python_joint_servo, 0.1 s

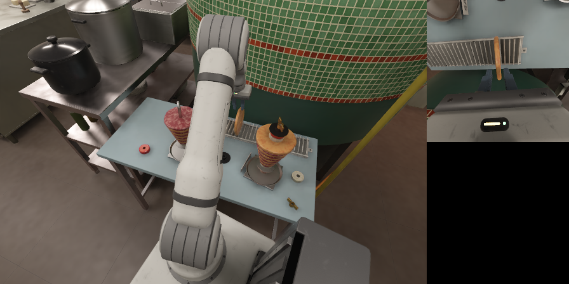R joints 74 42 89 -10 42 14, 208 -611 965, -8 -15 -99, 98 16 -11, 26. Torso joints 560. Base. Head -61 50. Camera -40 83 1587, 31 -56 -77, -88 -48 0
arm.servo_j([1.290, 0.741, 1.549, -0.180, 0.735, 0.243])
arm.gripper.move(0.026)
torso.move(0.560)
base.move(0.000, 0.000, 0.000)
head.move(-1.066, 0.881)

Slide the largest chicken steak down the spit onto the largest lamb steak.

arm.servo_j([1.292, 0.768, 1.544, -0.185, 0.713, 0.248])
base.move(0.000, 0.000, -0.001)
head.move(-1.064, 0.881)
